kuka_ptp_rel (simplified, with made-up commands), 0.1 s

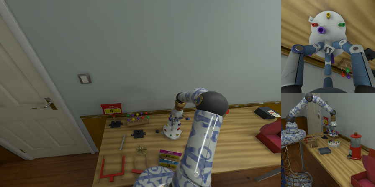R joints 38 41 20 93 -18 49 -99, 527 -204 164, 1 -1 -100, 2 100 -1, 23, tips 0 -18 144, 18 10 145, -18 10 145. Torso joints 586. Base. Camera 27 141 846, 80 -9 -59, -12 -99 0

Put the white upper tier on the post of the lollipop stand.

PTP_REL {A1 -0.06, A2 0.04, A3 -0.01, A4 0.01, A5 -0.02, A6 -0.04, A7 0.07}
GRIP(11.4)
SET_thumb({thumb_x 0.0, thumb_y -3.6, thumb_z 1.1})
SET_index({index_x 6.7, index_y 2.8, index_z 2.6})
SET_middle({middle_x -6.7, middle_y 2.8, middle_z 2.6})
